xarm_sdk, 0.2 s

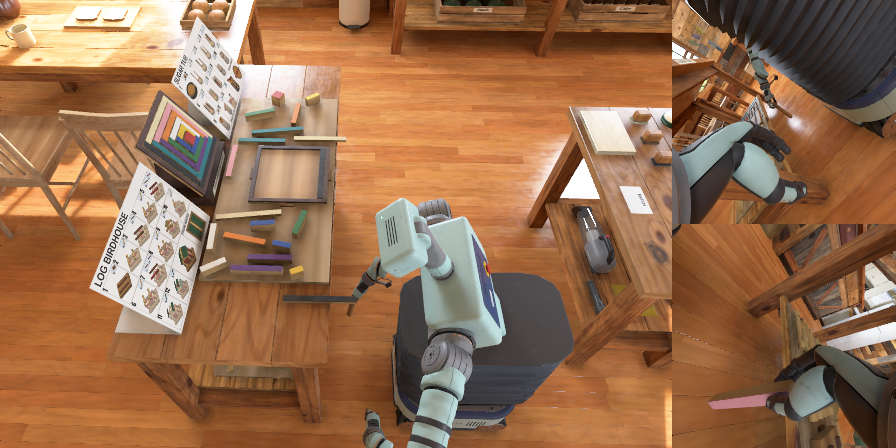R 398 -273 253, 30 -13 -95, 62 78 9, 14, tips 13 25 104, 17 52 106, 3 52 105. L 349 290 444, 14 -4 -99, -1 100 -4, 39, tips 12 -13 104, 18 -65 106, 3 -65 106. Base. Camera 438 666 2048, 2 -60 -80, -100 -3 -1
right.set_servo_cartesian([397.8, -273.4, 253.1, 174.6, 18.0, 139.9])
right.set_gripper_position(144)
right.move_thumb(12.9, 25.5, 104.1)
right.move_index(16.9, 51.6, 105.6)
right.move_middle(3.3, 51.9, 105.2)
left.set_servo_cartesian([349.3, 290.0, 444.0, -177.8, 8.2, -179.0])
left.set_gripper_position(406)
left.move_thumb(12.2, -13.5, 104.4)
left.move_index(18.1, -64.7, 105.7)
left.move_middle(2.9, -64.6, 105.6)
base.move(0.0, 0.0, 0.0)

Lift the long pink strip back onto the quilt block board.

right.set_servo_cartesian([395.6, -274.1, 275.7, 174.1, 18.0, 147.2])
right.set_gripper_position(0)
right.move_thumb(14.7, 44.0, 97.2)
right.move_index(16.8, 39.2, 100.8)
right.move_middle(3.7, 45.2, 102.3)
left.set_servo_cartesian([349.2, 290.0, 444.1, -177.9, 8.2, -179.0])
left.set_gripper_position(405)
left.move_thumb(12.4, -14.1, 104.4)
